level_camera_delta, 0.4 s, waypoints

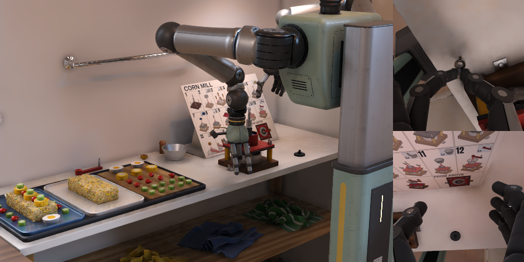R 293 533 2600, -16 97 19, 76 0 65, 91, tips 0 -55 145, 23 54 147, 0 54 147, -23 54 147. L 138 699 2163, 0 100 1, -20 -1 98, 0, tips 0 9 144, 23 -90 139, 0 -6 146, -23 -92 138. Base. Camera 748, 0 26 97, 100 0 0

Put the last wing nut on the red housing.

R500500500500500500501t500501500i500500500m500501500r500500500 L508414537500467500500t500488495i500510506m500518491r500508505
